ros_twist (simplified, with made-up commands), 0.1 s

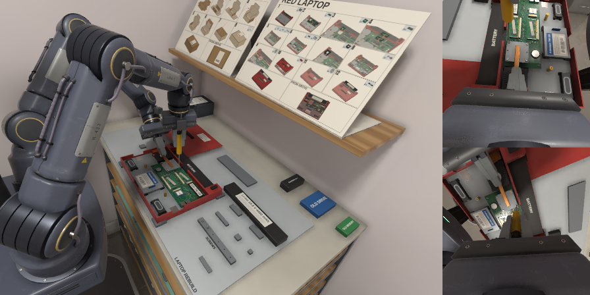R 473 25 139, 0 1 -100, 97 -26 0, 16. L 449 113 49, 0 -71 -70, -100 -1 0, 0. Base. Camera 134 -632 620, 53 64 -55, 81 -58 10

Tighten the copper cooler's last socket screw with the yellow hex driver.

right_twist: {linear: {x: 0.007, y: -0.004, z: 0.000}, angular: {x: 0.00, y: -0.01, z: -2.16}}
right_gripper: {position: 0.000}
left_twist: {linear: {x: 0.000, y: 0.000, z: 0.000}, angular: {x: 0.00, y: 0.00, z: 0.00}}
left_gripper: {position: 0.000}
cmd_vel: {linear: {x: 0.000, y: 0.000}, angular: {z: 0.00}}
